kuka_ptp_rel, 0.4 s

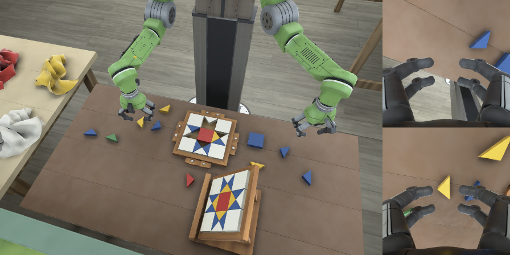R joints 5 -14 31 77 142 115 36, 429 -225 49, 0 0 -100, -20 98 0, 40, tips 18 -28 131, 18 28 131, -18 28 131, -18 -28 131. L joints 40 -27 58 60 144 112 -144, 351 421 79, 0 0 -100, 39 -92 0, 39, tips 18 27 131, 18 -28 131, -18 -28 130, -18 28 131. Torso joints 845. Base. Camera 950 181 914, -51 -18 -84, -27 96 -4

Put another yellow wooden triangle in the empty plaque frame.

R: PTP_REL {A1 0.05, A2 1.10, A3 -1.71, A4 -1.23, A5 1.42, A6 -2.67, A7 1.36}
R: GRIP(31.7)
R: SET_thumb({thumb_x 0.0, thumb_y 6.1, thumb_z 0.0})
R: SET_index({index_x 0.0, index_y -5.0, index_z -0.9})
R: SET_middle({middle_x 0.0, middle_y -4.1, middle_z 0.1})
R: SET_ring({ring_x 0.0, ring_y 4.1, ring_z 0.1})
L: GRIP(39.6)
